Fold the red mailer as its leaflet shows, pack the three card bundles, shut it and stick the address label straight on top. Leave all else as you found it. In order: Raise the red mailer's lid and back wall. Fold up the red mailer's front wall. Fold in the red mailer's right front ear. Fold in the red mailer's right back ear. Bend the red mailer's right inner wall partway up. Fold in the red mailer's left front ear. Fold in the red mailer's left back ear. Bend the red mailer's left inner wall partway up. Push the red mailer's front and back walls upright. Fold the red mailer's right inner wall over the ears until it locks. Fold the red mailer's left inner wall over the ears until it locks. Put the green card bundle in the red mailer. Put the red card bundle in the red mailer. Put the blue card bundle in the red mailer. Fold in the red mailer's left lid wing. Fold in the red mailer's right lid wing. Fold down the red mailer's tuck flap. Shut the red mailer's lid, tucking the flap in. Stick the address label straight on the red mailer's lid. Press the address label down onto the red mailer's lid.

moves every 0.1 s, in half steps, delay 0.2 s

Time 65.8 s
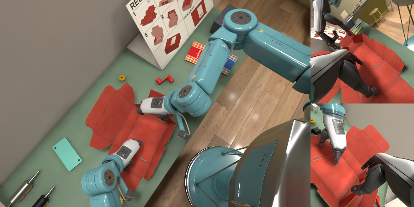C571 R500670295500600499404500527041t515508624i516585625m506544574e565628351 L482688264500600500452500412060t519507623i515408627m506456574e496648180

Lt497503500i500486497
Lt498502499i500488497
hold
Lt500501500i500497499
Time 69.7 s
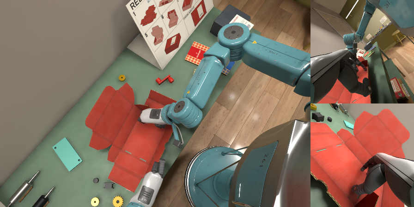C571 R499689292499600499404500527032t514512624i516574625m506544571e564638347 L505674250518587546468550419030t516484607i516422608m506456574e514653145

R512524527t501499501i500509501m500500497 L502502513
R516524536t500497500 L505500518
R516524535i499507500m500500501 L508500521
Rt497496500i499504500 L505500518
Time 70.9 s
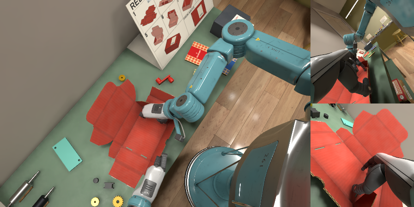C571 R500689297499600499404499528036t515512624i514581625m506544572e568638350 L507674254518587546468550419030t516484607i516422608m506456574e512655148

Rm500500501 L484552503
L482562505500502500500
L474546511503506499500
L459506516508510496500
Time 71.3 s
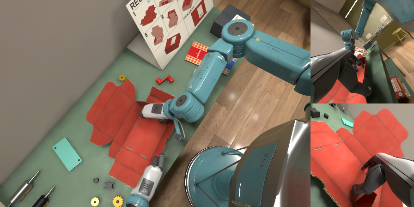C571 R500689297499600499404499528036t515512624i515582625m506544572e568638350 L505680254518587546468550419030t516484607i516422608m506456574e514657149

L455478523509512497500
L462474534508512496500
L477480545505514497500
L494486551500518500500
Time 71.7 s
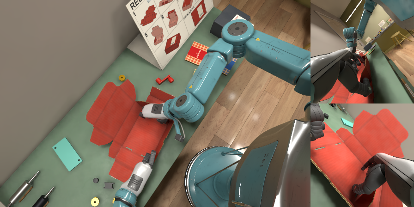C571 R500689297499600499404499528036t515512624i515582625m506544573e568638350 L498683257523584549464554424030t516484607i516422608m506456574e512661157

L510494549497518501500
L520500544497518501500
L527506534497520503500t499499500e485492541
L532510525494522505500
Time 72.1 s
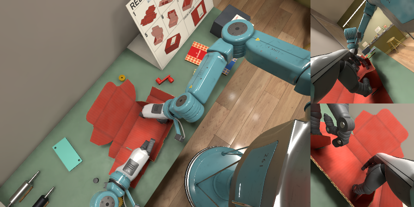C571 R500689297499600499404499528036t515512624i515582625m506544573e568638350 L497680268530583546455555430030t516484607i516422608m506456574e506661170

L533512517496522507500
L529512507499520510500
L520506502501516509500
L502494501
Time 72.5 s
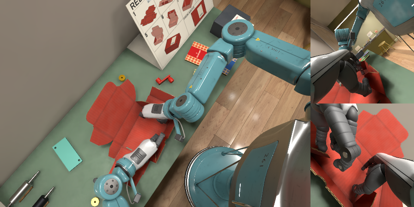C571 R500689297499600499404499528036t515512624i515582625m506544573e568638350 L504681272533586540443552436029t515484607i516422608m506456574e504660178

L484472497
L469444490
L453442483503498509500t501501500
L433468481512494527500
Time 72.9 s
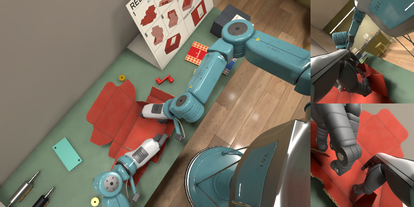C571 R500689297499600499404499528036t515512624i515582625m506544573e568638350 L504678272532587538437550440029t515483607i516422608m506456574e503658180

L413492483519490540500
L397504488521488546500
L391510501518492543500
L394516517509500532500
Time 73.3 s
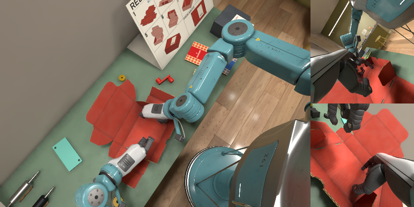C571 R500689297499600499404499528036t515512624i515582625m506544573e568638350 L488671269512587548430541442030t516484607i516422608m506456574e500654177

L410518526502504521500
L433516525498504512500
L461512517498504506500
hold
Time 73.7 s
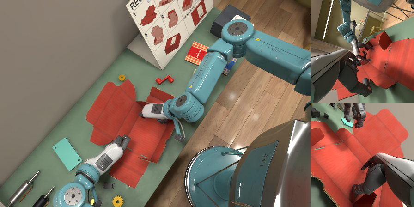C571 R500689297499600499404499528036t515511624i515582625m506544573e568638350 L469674271494584553423530444030t516484607i516422608m506456574e497650183

L495504503
hold
hold
L504524501e502504494
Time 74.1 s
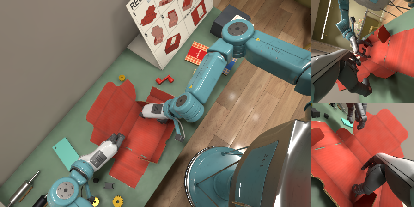C571 R500689297499600499404499528036t515512624i515582625m506544573e568638350 L464675273493585553421528445030t516484607i516422608m506456574e496647189

L506548500
L509566499
L513564498499498497500
L522526490492490485500
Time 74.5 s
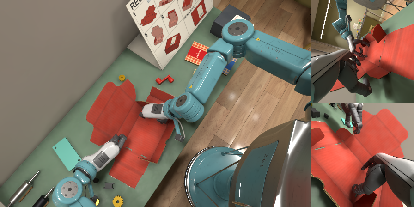C571 R500689297499600499404499528036t515512624i515582625m506544573e568638350 L465682273493585553421528445030t516484607i516422608m506456574e496648188

L530482486486480470500
L535464494485474460500
L535468509487472454500
L532478525487472456500t500499500
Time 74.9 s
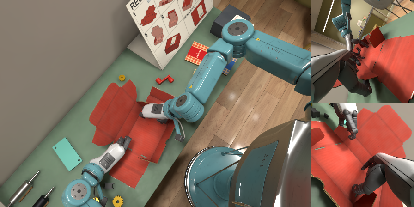C571 R500689297499600499404499528036t515511624i515582625m506544573e568638350 L471684271500588547432534435030t516485607i516422608m506456574e499652185

L528486538483472461500
L519498546482468478500
L510504549484466497500t500499499e496496499
L503510545488474505500
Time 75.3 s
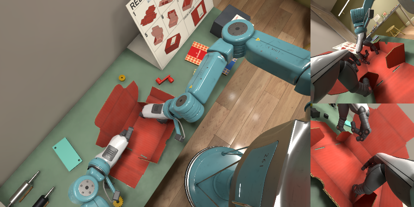C571 R500689297499600499404499528036t515511624i515582625m506544573e568638350 L478680276518591538459542419030t516484607i516422608m506456574e499654184

L498512539491484503500
L494514534
L490512524
L495502509t499501500
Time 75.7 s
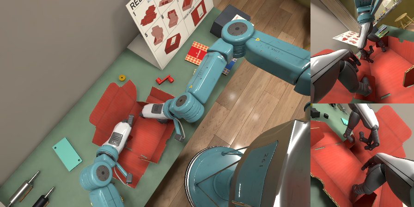C571 R500689297499600499404499528036t515512624i515582625m506544573e568638350 L479682284511594533472535411029t516483607i516422608m506456574e498653187

L500486494
L503458478
L503440465497500501500
L500456446492504504500
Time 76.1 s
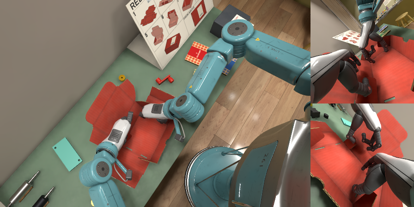C571 R500689297499600499404499528036t515512624i515582625m506544573e568638350 L478680286510594533472534410029t516484607i516422608m506456574e498652189

L497482430486508506500
L492496412479512506500t501500500
L492498399474514509500
L489510396474514509500e498470441
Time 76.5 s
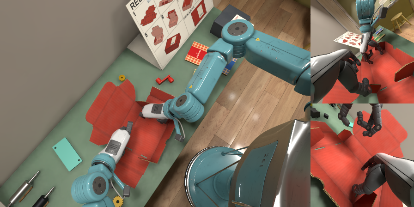C571 R500689297499600499404499528036t515512624i515582625m506544573e568638350 L479673273507596526468527409030t515484607i516422608m506456574e496648180

L489526402477512507500e503478444
L486552424484508503500e511498457
L485572449491504501500
L486566470
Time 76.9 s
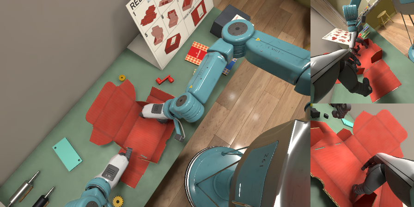C571 R500689297499600499404499528036t515512624i515582625m506544573e568638350 L477675253503599510460510409030t516484607i516422608m506456574e496643167

L491548482
L494526494
L496510499
hold
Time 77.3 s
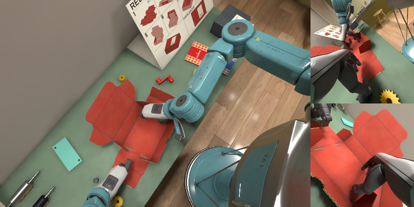C571 R500689297499600499404499528036t515512624i515582625m506544573e568638350 L474688245503600506458507410030t516484607i516422608m506456574e499646163

hold
L499516502
L501528504
L503528505
L501516504
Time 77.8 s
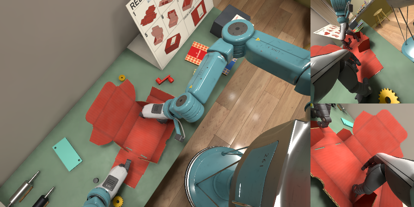C571 R500689297499600499404499528036t515512624i515582625m506544573e568638350 L474689245502600506458507410030t516484607i516422608m506456574e499647163

L502508507
L503504511
L505502512
L503500509
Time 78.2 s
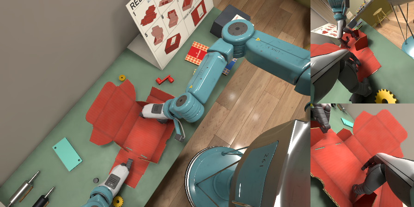C571 R500689297499600499404499528036t515512624i515582625m506544573e568638350 L475693246502600506458507410030t516484607i516422608m506456574e500648164

hold
hold
Lt499498499
hold
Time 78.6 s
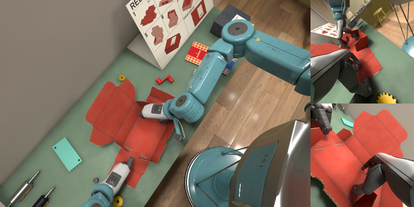C571 R500689296499600500404499528036t514511624i515582625m506544573e568638350 L476693247502600506458506409031t516485607i516422608m506456574e500648165

hold
L501496504
L502490507t499497499
L502482507
L503476509
L507470517t499496498
L510468522
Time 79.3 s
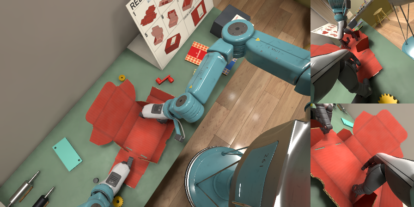C571 R500689296499600500404499528036t514511624i515582625m506544573e568638350 L476691247502600506458506409031t516485608i516422608m506456574e499648165

L514470530
L516474535
L518480537t500498499
L514486534501500498500
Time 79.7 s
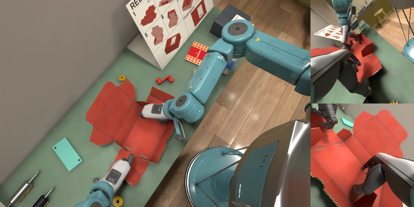C571 R500689296499600500404499528036t514511624i515582625m506544573e568638350 L477684250502600506458506409029t515483607i516422608m506456574e498646166

L500482513497490491500
L485474489493478481500
L481480481496472473500t500501500
L485490489501470471500t500502500e501494484
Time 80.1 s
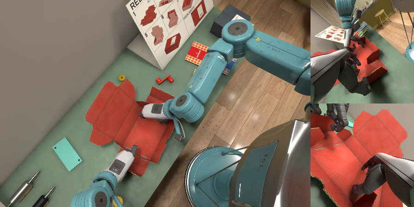C571 R500689296499600499404499528036t515511624i515583625m506544573e568638350 L480681256503600506459506409027t515482606i516422608m506456574e496645170

L486496491503464465500t500502501
L487496489501458458500
L485496487502454454500
L485496487502454454500
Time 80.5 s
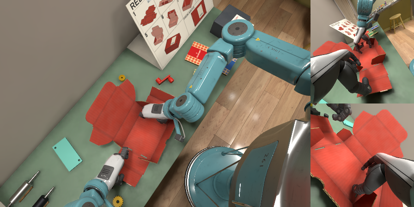C571 R500689296499600499404499528036t515511624i515583625m506544573e568638350 L477676253525597507484511402028t516483606i516422608m506456574e496644167

L487496488502454454500
L488498486501454456500
L490500486503456459500
L491498489502460461500
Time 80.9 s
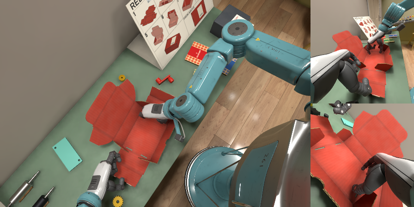C571 R500689296499600499404499528036t515511624i515583625m506544573e568638350 L476675250551584521522511403029t515483607i516422608m506456574e499646162

L492500491501470469500
L495500494500480479500
hold
hold
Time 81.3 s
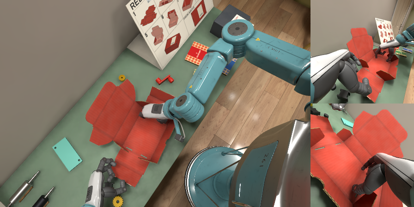C571 R500689296499600499404499528036t515511624i515583625m506544573e568638350 L475673248562569537549503413029t515483607i516422608m506456574e503648155

L497502501500500500500
hold
Lt501501500
Lt501504505i500493503m500499505
Lt502517512i500477506m499488524
Lt501533511i503459503m497454540
Lt499544499i504460497m498423530
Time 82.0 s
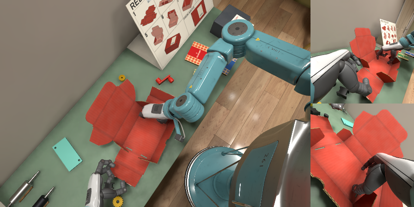C571 R500689296499600499404499528036t515511624i515583625m506544573e568638350 L475673248564565542554500416031t516485608i516421609m506456575e504648154

Lt496537489i505474494m499424510
Lt497522488i504486494m500452493
Lt499508493m500482493
Lt501503496m500495497
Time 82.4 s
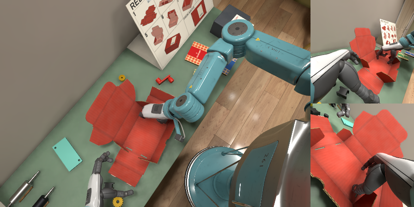C571 R500689296499600499404499528036t515511624i515583625m506544573e568638350 L475673248564565541554500416096t516528615i519377610m504388616e504648154

L497504501501498498500t501497503i500502502m500503503
L486512504503494490500t500495504i500505504m500505504
L476524511506492481500m500505504
L476540524507492479500t500498501i500499500m501500500
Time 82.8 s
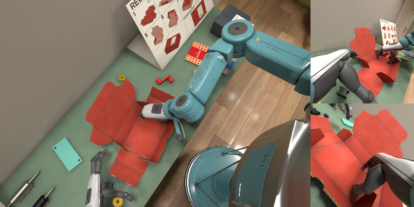C571 R500689296499600499404499528036t515511624i515583625m506544573e568638350 L475673248564564542555500416096t515536607i521371607m504370609e504648154

L486550538507494479500t500496502i500502501m500501500
L503550549505496485500t500501500i500501501m500501501
L518544556503498490500t500498501i500503502m500501501
L525532552504500495500t500492505i500507504m500504502e503518530
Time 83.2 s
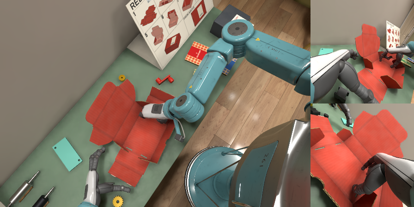C571 R500689296499600499404499528036t515512624i515583625m506544573e568638350 L471680253570553548559496419096t515531611i521374610m504374612e503653162

L528520544503498497500t500499500i499500500m500501500
L537512522505486504500t500494504i500504502m500503501
L549510505505472510500t500505497i500497499m500498500
L551510499507462513500t500499500i500501501m500500501
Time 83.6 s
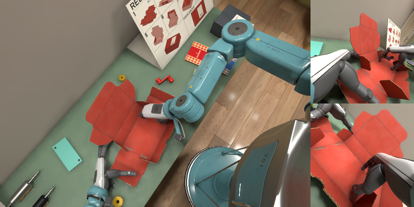C571 R500689296499600499404499528036t515511624i515582625m506544573e568638350 L476687263572548550559495419096t515526615i521379613m504377613e504657168

L546510506507456513500t500495502i500504502m500502501
L532506510506462508500t500503499i500499500m500499500
L521500513505472504500t500504498
L514500515502476501500m500498499e535538501
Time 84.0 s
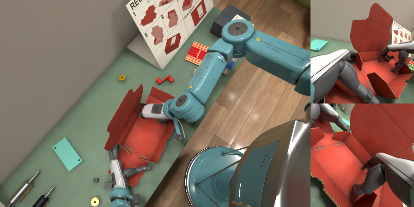C571 R500689296499600499404499528036t515511624i515582625m506544573e568638350 L485689265553551568578503437096t515526614i521378613m504377614e512659154

L507492513492484493500e528538511
L499484508477494480500i502501500e495508517
L494480506472500474500
L494480506476502476500t503501500i502501501
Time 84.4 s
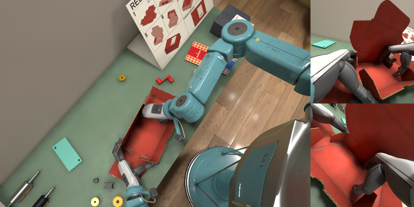C571 R500689296499600500404499528037t514511624i515583625m506544573e568638350 L488688267540551576588503452096t513530612i520375612m504376614e517663152

L494486505486502485500t504501500
L497494503494500494500i501501501
Lt504500500i501502501
hold
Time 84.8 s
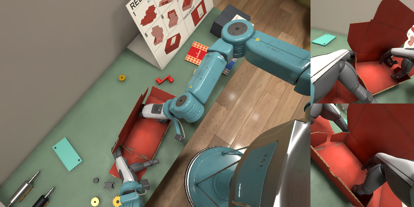C571 R500689296499600499404499528037t514511624i515582625m506544573e568638350 L488685268548555568586484453096t513531612i521375612m504376613e512660156

hold
Lt502499500
L497500503t500499500m500503503
L495500503499500497500t499499500i499500500m500504504
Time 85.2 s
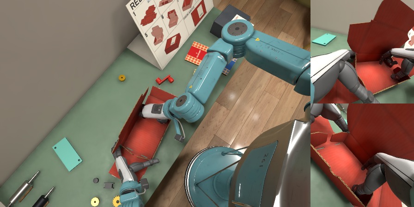C571 R500689296499600499404499528037t514511624i515582625m506544573e568638350 L488685268549556567586482453096t516531612i522377612m504376613e512660156

L496498505497498497500i500501501m500499500
L497500510494492498500t500495503i500503502m500500499
L500502513494486498500t501495503m500499498
L504504514496484501500t502494504i500503502m500501500
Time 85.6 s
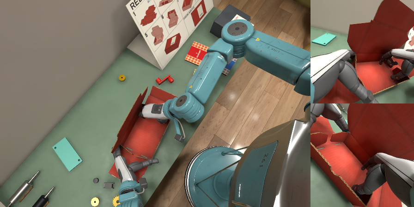C571 R500689296499600499404499528037t514511624i515582625m506544573e568638350 L488684268549555567586480454096t515531611i521377613m504379616e511660156

L506508514497484503500t501496503i500503501
L505512512501490509500
L503514509503496511500t499497502m500501501
L504512508501500509500t498495503
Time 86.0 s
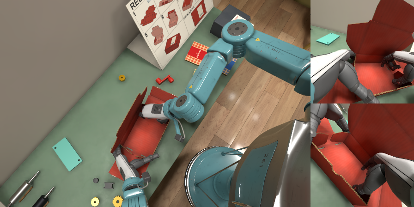C571 R500689296499600500404499528037t514511624i515582625m506544573e568638350 L488684270542558570591479463096t516528613i520379614m504378615e513663159

R504518501 L504512508t495495503i502501501
R504500501
R507474498501498503500e498482506 Lt493495502i503501501m500501500
R509436490505496518500m500500501e499472510 Lt492495502i502501501
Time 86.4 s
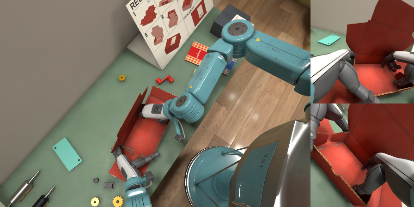C571 R500689296499600500404499528037t514511624i515583625m506544573e568638350 L488684271539558572592482464096t519529613i519381614m504379616e514664159

R511420487509496526500t501499500i500501500
R507450492505498518500m500500501 Li501501501
hold
hold
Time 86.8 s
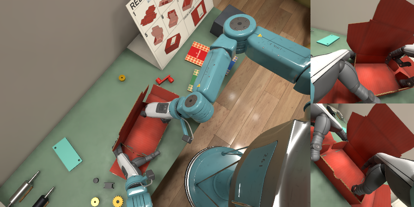C571 R502678295489599503404489526040t515509624i515584625m506544573e568634352 L488684271539558571592483464096t518528614i522381615m504380616e514664159

L500500500500500500500
R500500500
Lt494496502i500502501m500501501
L498506499t497496502
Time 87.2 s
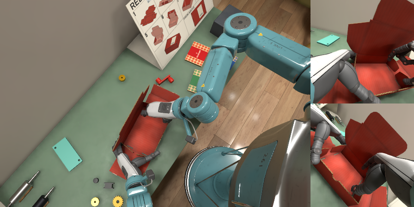C571 R502676295486599503404486525040t515509624i515585625m506544574e568633352 L488684271539558571592482464096t517527614i522381615m504380616e514664159

hold
L498508499t498496502m500501501
R498502499 L501514498501500504500i500502502m500501501
R498504499 L501522496500498506500
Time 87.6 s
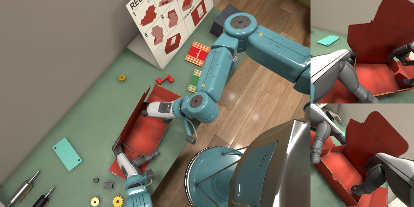C571 R502676295486599503404486525040t515509624i515585625m506544574e568633352 L488684272539558571592482464096t515526615i522382616m504381616e514664159

L501522498t496496502i500503502m500501501
R498502499 L503520499t493495502m500502501
hold
Lt491495502
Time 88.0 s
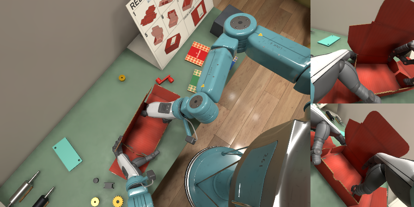C571 R502676295486599503404486525040t515509624i515585625m506544574e568633352 L488685271538558572592484465096t520526615i523383617m504382617e514665159

Lt491496502
Lt492498501i500501500m500499500
R499500502 Lt493499501i499500500
Lt494500500
Li499499500
Lt494501499
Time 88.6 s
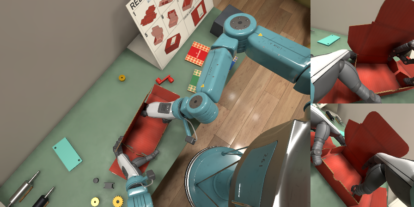C571 R502676295486599503404486525040t515509624i515585625m506544574e568633352 L488685271538559571592483465096t520524616i522383617m504382618e514665159

Lm500499499
hold
hold
R477490512499506491500t500506500i500494500
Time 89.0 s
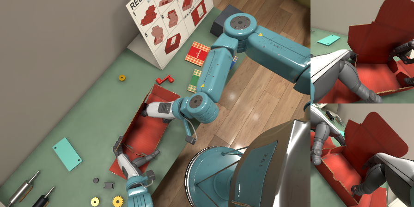C571 R502676295486599503404486525040t515509624i515585625m506544574e568633352 L488685271538559572592483465096t522526615i522382617m504382618e514665159

R458478520495512482500t500511500i500489500
R450472518493512481500t500512500i500488500
R458472514496506486500t500510500i500489500
R488472505501500498500t500507500i500496500
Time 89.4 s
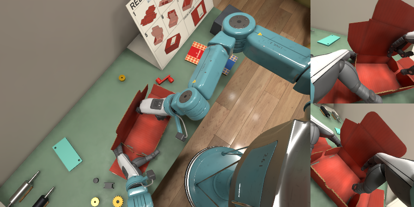C571 R497673297495600502405494531030t515515624i515577625m506544574e565631350 L488685271538559572592483465096t522526615i522381616m504381617e514665159

R522474496503492511500t500501500i500497500
R554478496504480520500t500502500e542494539
R568482503504466522500t500501500i500497500e569492555
R566488523503450518500t500510498i501489498m500500498e604490569
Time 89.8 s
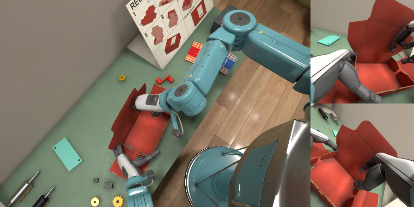C571 R495668298495600502405495530019t515523624i515571625m506544574e564628350 L488685271538559572592483465096t522526615i522381616m504381617e514665159

R560496544501436511500t500501500i500499500m500500501e635484572
R548504561501430504500t501509498i501492498m500500499e642474562
R535508568499430502500t500496501i499505501m500500501e623464543
R525506567497438501500i499504501e591460525
